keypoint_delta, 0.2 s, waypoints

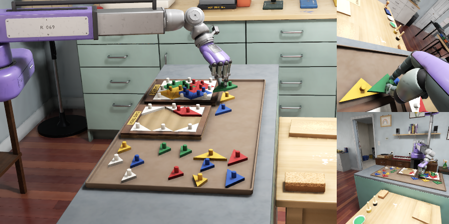R 141 608 1777, 1 100 1, 63 0 -78, 0, tips 15 40 121, 16 63 122, 7 33 74, -8 29 66, -17 30 59. Base. Camera 688, -2 37 93, 100 6 0

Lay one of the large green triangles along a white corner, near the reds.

R439501474501500501496500498t501506498i501494499m500500500r500500499l501500501 B500500500
